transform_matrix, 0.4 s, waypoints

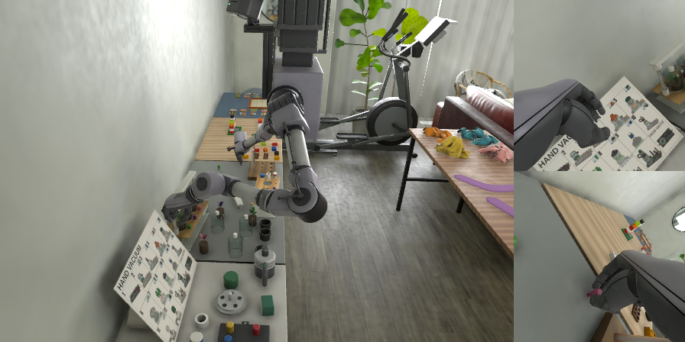R 276 -717 34, -20 -7 -98, 35 -94 0, 10, tips 15 34 125, 21 59 126, 5 59 125, -11 40 66, -27 38 60. L 399 350 323, 16 -5 -99, -95 25 -17, 23, tips 15 -28 124, 22 -66 125, 5 -66 125, -11 -40 66, -27 -38 60. Base. Camera 79 1441 1092, 4 -89 -46, -100 -5 1
right matrix: 0.917 0.345 -0.198 0.276 0.337 -0.939 -0.074 -0.717 -0.211 0.001 -0.977 0.034; gripper: 0.010; thumb: 0.015 0.034 0.125; index: 0.021 0.059 0.126; middle: 0.005 0.059 0.125; ring: -0.011 0.040 0.066; little: -0.027 0.038 0.060
left matrix: -0.256 -0.953 0.165 0.399 -0.967 0.252 -0.046 0.350 0.002 -0.171 -0.985 0.323; gripper: 0.023; thumb: 0.015 -0.028 0.124; index: 0.022 -0.066 0.125; middle: 0.005 -0.066 0.125; ring: -0.011 -0.040 0.066; little: -0.027 -0.038 0.060
base: 0.000 0.000 0.000

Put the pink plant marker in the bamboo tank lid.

right matrix: 0.918 0.345 -0.198 0.275 0.337 -0.939 -0.074 -0.715 -0.212 0.001 -0.977 0.040; gripper: 0.000; thumb: 0.016 0.043 0.122; index: 0.020 0.051 0.124; middle: 0.005 0.056 0.124; ring: -0.011 0.040 0.065; little: -0.027 0.038 0.059
left matrix: -0.256 -0.953 0.165 0.399 -0.967 0.252 -0.046 0.350 0.002 -0.171 -0.985 0.322; gripper: 0.024; index: 0.022 -0.065 0.125
